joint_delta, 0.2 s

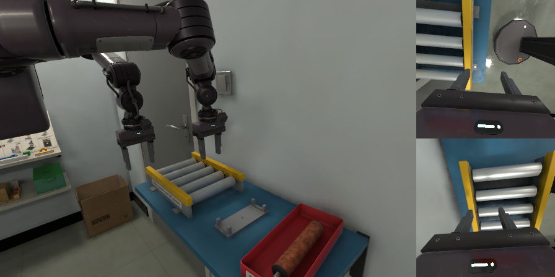R joints 92 23 -110 71 -72 7 57, 570 -145 130, 0 0 -100, -99 14 -1, 57. L joints 99 7 -113 107 -66 2 91, 360 -22 135, 0 0 -100, -99 14 0, 70. Torso joints 874. Base. Camera 45 -689 423, 66 69 -30, 71 -70 -7

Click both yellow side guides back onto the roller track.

R533558475600511501536513 L507530502544494494511500 B500500500
